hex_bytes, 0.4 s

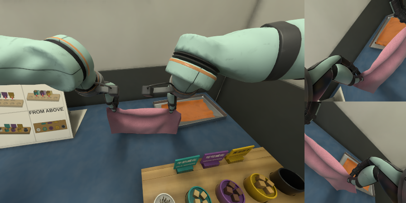R 58 236 268, 0 100 0, 6 0 100, 0, tips 16 31 105, 18 43 103, 4 41 101. L -135 236 280, -1 100 0, -6 0 -100, 0, tips 16 -30 105, 18 -43 104, 4 -41 101. Base. Camera 408, -2 61 79, 100 3 0

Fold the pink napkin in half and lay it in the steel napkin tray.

82E7DC7EA7F87F9800FFF8008008008008008008008008007D48237F6808807800FFF80080080080080080080080080082A7D27F2
